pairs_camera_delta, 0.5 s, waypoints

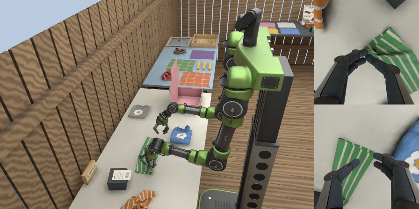R 29 208 1850, -7 80 59, 97 -9 23, 32, tips 0 -25 145, 12 24 147, -12 24 147. L -47 397 1586, -5 85 52, -51 -47 72, 0, tips 0 5 143, 12 -5 146, -12 -8 146. Base. Camera 1299, -7 -82 -56

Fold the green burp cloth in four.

R: position x=+0 y=+0 z=+0 grip=+1 thumb thumb_x=+0 thumb_y=+0 thumb_z=+0 index index_x=+0 index_y=+0 index_z=+0 middle middle_x=+0 middle_y=+1 middle_z=+0 | L: position x=-6 y=-6 z=+21 rotation rx=+3.5 ry=-1.6 rz=-5.2 grip=+36 thumb thumb_x=+0 thumb_y=+24 thumb_z=+2 index index_x=+0 index_y=-22 index_z=+1 middle middle_x=+0 middle_y=-20 middle_z=+1 | base forward=+0 left=-1 turn_left=+0.0
